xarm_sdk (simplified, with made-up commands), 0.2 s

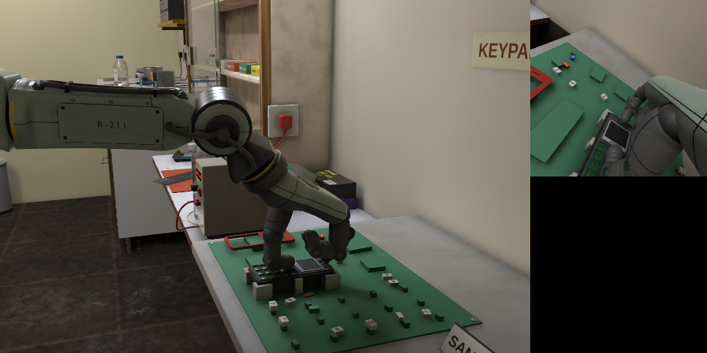R 510 81 24, 2 5 -100, 97 23 3, 23, tips 23 27 128, 23 86 130, 8 53 86, -13 49 77. Base. Camera 397 -592 342, 7 96 -26, 100 -8 -1
arm.set_servo_cartesian([509.5, 81.3, 23.7, 178.3, -2.6, 103.5])
arm.set_gripper_position(172)
arm.move_thumb(22.5, 27.0, 128.4)
arm.move_index(22.9, 86.1, 130.3)
arm.move_middle(8.1, 52.8, 86.3)
arm.move_ring(-13.3, 48.8, 77.3)
base.move(0.0, 0.0, 0.0)

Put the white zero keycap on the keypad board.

arm.set_servo_cartesian([509.6, 81.3, 26.6, 178.3, -2.6, 103.5])
arm.set_gripper_position(175)
arm.move_thumb(22.6, 26.8, 128.5)
arm.move_index(22.9, 86.2, 130.3)
arm.move_middle(8.1, 52.6, 88.4)
arm.move_ring(-13.3, 48.3, 78.6)
